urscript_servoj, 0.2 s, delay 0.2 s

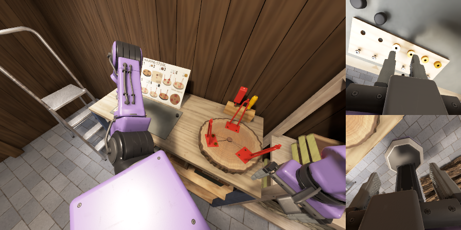R joints 139 27 66 119 104 87 -129, 356 -43 277, 0 0 -100, 0 -100 0, 94. L joints 145 50 -73 79 44 -57 -39, 148 755 87, 0 0 -100, 69 -72 0, 30. Torso joints 791. Base. Head 58 49. Camera 91 67 665, 35 56 -75, 85 -53 0
servoj([2.4309, 0.4756, 1.1436, 2.0778, 1.8189, 1.5196, -2.2560]) # right
rq_move(0) # right
servoj([2.5282, 0.8734, -1.2681, 1.3817, 0.7655, -0.9989, -0.6736]) # left
rq_move(175) # left
set_torso([0.791])
set_base([0.000, 0.000, 0.0000])
set_head([1.0132, 0.8541])

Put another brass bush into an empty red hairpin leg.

servoj([2.4317, 0.4766, 1.1433, 2.0791, 1.8186, 1.5199, -2.2560]) # right
servoj([2.4893, 0.9590, -1.2475, 1.3065, 0.7766, -0.9913, -0.5931]) # left
set_base([0.000, 0.000, 0.0001])
